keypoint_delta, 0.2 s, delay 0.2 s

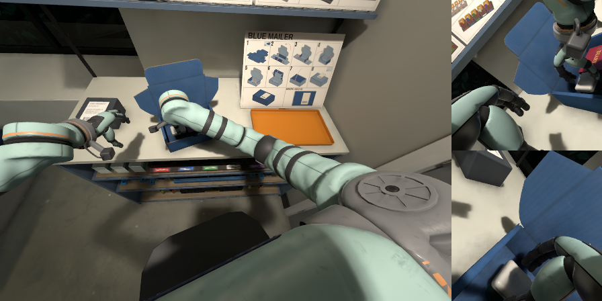R -165 471 381, 0 100 0, -41 0 91, 48, tips 12 8 104, 17 69 105, 3 69 105. L -290 383 279, 0 97 25, -2 25 -97, 66, tips 13 0 104, 18 -78 105, 4 -79 105. Base. Camera 530, 5 86 51, 100 -6 0

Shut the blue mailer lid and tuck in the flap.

R500452500497500504501500496t500501500i500500500m500500500 L500500500499500500499500500t500500500i500500500m500500500 B500500500
